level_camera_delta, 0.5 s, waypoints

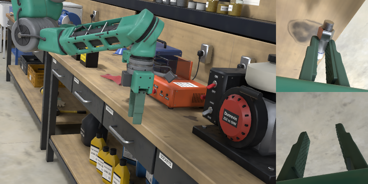R 30 336 996, 0 100 0, 23 0 -97, 47. L 23 391 1648, 0 100 -1, -78 -1 -63, 14. Base. Camera 486, 3 25 97, 99 -12 0

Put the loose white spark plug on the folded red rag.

R500500500500500500500 L449513701501505500495 B500500500
